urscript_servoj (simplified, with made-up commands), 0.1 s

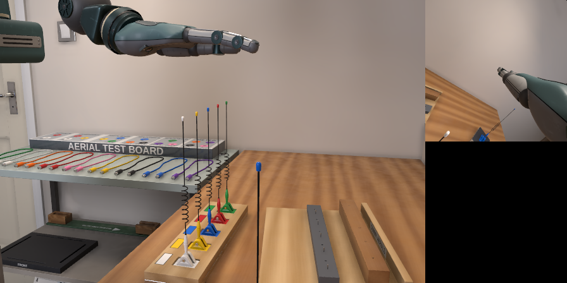R joints 101 39 133 -57 0, -27 -519 293, -9 -47 -88, -17 -86 47, 30, tips 55 104 74, 26 143 97, 4 153 102. Torso joints 865. Base. Camera -522 -756 342, 90 40 -19, 40 -92 -1
servoj([1.7650, 0.6830, 2.3217, -1.0029, 0.0029])
rq_move(176)
set_thumb([0.055, 0.104, 0.074])
set_index([0.026, 0.143, 0.097])
set_middle([0.004, 0.153, 0.102])
set_torso([0.865])
set_base([0.000, 0.000, 0.0000])

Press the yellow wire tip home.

servoj([1.8122, 0.6668, 2.3204, -0.9843, 0.0021])
set_base([0.000, 0.000, -0.0001])
